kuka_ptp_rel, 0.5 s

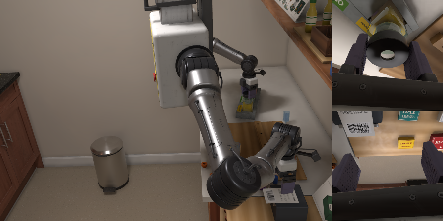R joints -4 72 -26 136 56 -84 51, 280 -350 1066, 0 0 -100, 0 -100 0, 94. L joints 33 69 -64 101 65 -66 50, 402 439 980, 0 1 -100, 29 -96 0, 56. Torso joints 644. Base. Camera -105 -1217 1861, 3 87 -49, 99 -8 -8

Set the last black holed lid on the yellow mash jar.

L: PTP_REL {A1 -0.81, A2 -1.20, A3 -0.35, A4 -1.80, A5 -0.82, A6 1.22, A7 -0.37}
L: GRIP(51.6)
